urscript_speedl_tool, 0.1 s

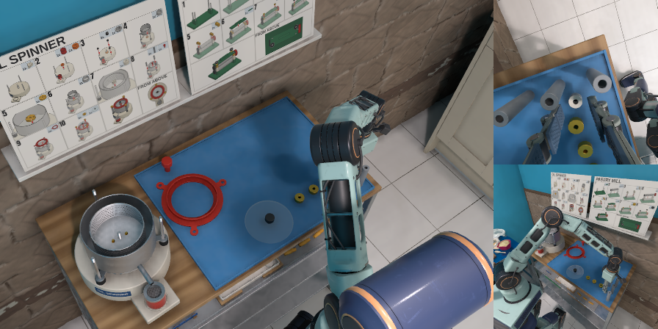R 384 1372 962, -1 100 0, 52 0 -85, 41. Base. Camera 1445, 5 82 57, 100 -6 0

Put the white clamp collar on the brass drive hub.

speedl(in_tool([-0.008, -0.006, 0.071, 0.00, 0.00, 0.00]), a=5)
rq_move(179)
set_base([0.000, 0.000, 0.00])
